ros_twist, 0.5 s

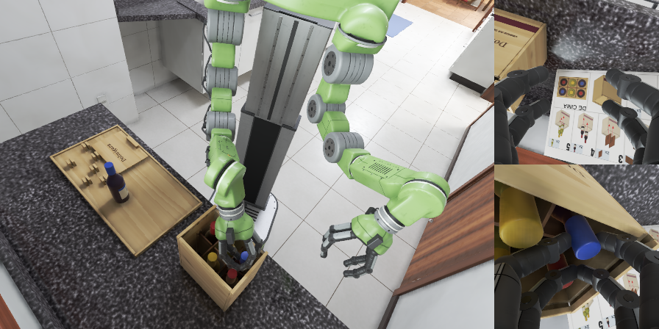R 640 115 193, 32 40 -86, -25 91 33, 19, tips 18 -11 145, 18 25 145, -18 5 145, -18 -5 145. L 561 337 254, 36 -30 -88, 21 95 -24, 54, tips 18 35 147, 18 -34 147, -18 -35 147, -18 36 147. Base. Camera 890 113 874, -63 -11 -77, -34 93 15

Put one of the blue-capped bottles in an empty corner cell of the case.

right_twist: {linear: {x: -0.001, y: 0.001, z: 0.000}, angular: {x: 0.00, y: 0.00, z: 0.00}}
right_gripper: {position: 0.041}
right_thumb: {thumb_x: -0.001, thumb_y: -0.067, thumb_z: 0.022}
right_index: {index_x: -0.002, index_y: 0.088, index_z: 0.028}
right_middle: {middle_x: 0.000, middle_y: 0.000, middle_z: 0.000}
right_ring: {ring_x: 0.000, ring_y: 0.000, ring_z: 0.000}
left_twist: {linear: {x: 0.000, y: 0.000, z: 0.000}, angular: {x: 0.00, y: 0.00, z: 0.00}}
left_gripper: {position: 0.054}
left_thumb: {thumb_x: 0.000, thumb_y: 0.000, thumb_z: 0.000}
left_index: {index_x: 0.000, index_y: 0.000, index_z: 0.000}
left_middle: {middle_x: 0.000, middle_y: 0.000, middle_z: 0.000}
left_ring: {ring_x: 0.000, ring_y: 0.000, ring_z: 0.000}
cmd_vel: {linear: {x: 0.000, y: 0.000}, angular: {z: 0.000}}
